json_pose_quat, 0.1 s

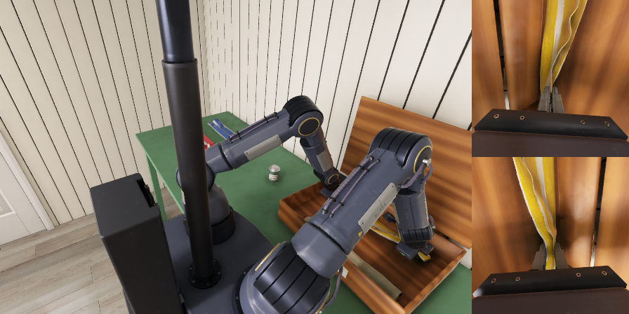R 637 -233 62, 60 -1 -80, 80 -1 60, 15. L 638 77 61, 60 0 -80, -80 0 -60, 3. Base. Camera -166 -379 794, 45 71 -55, 84 -53 -1
{"right": {"position": [0.637, -0.233, 0.062], "rotation": [0.225, 0.673, 0.668, 0.222], "gripper": 0.015}, "left": {"position": [0.638, 0.077, 0.061], "rotation": [0.222, -0.670, 0.673, -0.223], "gripper": 0.003}, "base": [0.000, 0.000, 0.000]}

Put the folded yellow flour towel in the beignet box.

{"right": {"position": [0.628, -0.233, 0.054], "rotation": [0.218, 0.676, 0.670, 0.217], "gripper": 0.009}, "left": {"position": [0.629, 0.078, 0.054], "rotation": [0.217, -0.671, 0.675, -0.217], "gripper": 0.000}}
